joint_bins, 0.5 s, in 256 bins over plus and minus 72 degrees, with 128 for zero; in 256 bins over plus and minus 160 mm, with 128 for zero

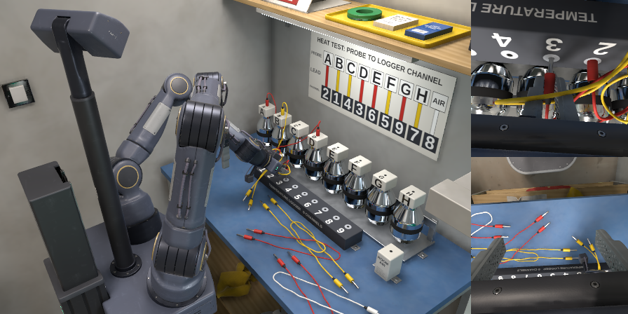R joints -49 20 5 94 -14 82 57, 307 32 346, 0 0 -100, 0 100 0, 110. L joints 9 54 23 97 -124 35 102, 648 126 94, 72 -2 -69, 3 100 0, 13. Torso joints 512. Base. Camera -215 -931 1030, 44 72 -54, 83 -55 -5

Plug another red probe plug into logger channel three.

128 128 128 128 128 128 128 255 129 131 128 128 124 129 131 0 128 128 128 128
